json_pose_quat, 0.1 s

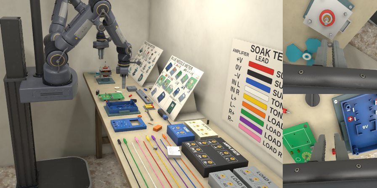R 433 -148 115, 0 0 -100, -21 -98 0, 16. L 383 349 178, 0 0 -100, -88 -48 0, 9. Base. Camera 44 -1730 646, 28 90 -34, 96 -29 3
{"right": {"position": [0.433, -0.148, 0.115], "rotation": [0.001, 0.994, -0.106, 0.000], "gripper": 0.016}, "left": {"position": [0.383, 0.349, 0.178], "rotation": [0.000, -0.861, 0.509, 0.002], "gripper": 0.009}, "base": [0.000, 0.000, 0.000]}

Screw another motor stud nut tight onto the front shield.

{"right": {"position": [0.434, -0.148, 0.115], "rotation": [0.000, 0.994, -0.106, 0.000]}, "left": {"position": [0.378, 0.351, 0.153], "rotation": [0.001, -0.866, 0.500, 0.001], "gripper": 0.000}}
